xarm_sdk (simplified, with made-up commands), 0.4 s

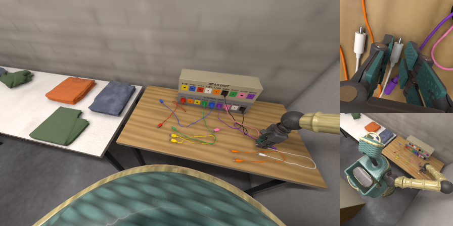R 607 -400 32, -1 4 -100, 100 0 -1, 21. Base. Camera 125 23 701, 62 19 -76, 30 -96 0
arm.set_servo_cartesian([607.5, -400.4, 31.6, -179.5, -2.4, 89.9])
arm.set_gripper_position(156)
base.move(0.0, 0.0, 0.0)

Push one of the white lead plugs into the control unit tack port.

arm.set_servo_cartesian([606.9, -401.1, 20.6, -180.0, -2.3, 89.9])
base.move(0.1, 0.0, 0.0)
